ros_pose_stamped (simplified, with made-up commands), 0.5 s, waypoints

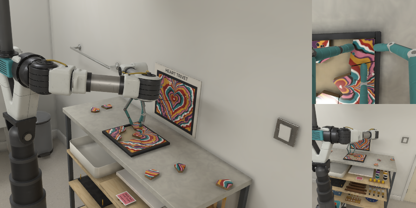R 552 -168 31, 0 0 -100, 75 -66 0, 45, tips 0 -30 199, 24 14 200, -25 14 199. Base. Camera -524 -1295 792, 68 63 -38, 70 -71 6
pose: {position: {x: 0.5520, y: -0.1679, z: 0.0315}, orientation: {x: -0.911, y: -0.412, z: -0.002, w: 0.001}}
gripper: {position: 0.0447}
thumb: {thumb_x: 0.0000, thumb_y: -0.0295, thumb_z: 0.1991}
index: {index_x: 0.0245, index_y: 0.0144, index_z: 0.1995}
middle: {middle_x: -0.0247, middle_y: 0.0138, middle_z: 0.1994}
base: {forward: 0.0000, left: 0.0000, turn_left: 0.000}

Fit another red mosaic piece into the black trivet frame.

pose: {position: {x: 0.5500, y: -0.1727, z: 0.0389}, orientation: {x: -0.911, y: -0.412, z: -0.002, w: 0.001}}
gripper: {position: 0.0507}
thumb: {thumb_x: 0.0000, thumb_y: -0.0313, thumb_z: 0.1998}
index: {index_x: 0.0270, index_y: 0.0156, index_z: 0.1997}
middle: {middle_x: -0.0272, middle_y: 0.0156, middle_z: 0.1997}
base: {forward: 0.0000, left: -0.0001, turn_left: 0.000}
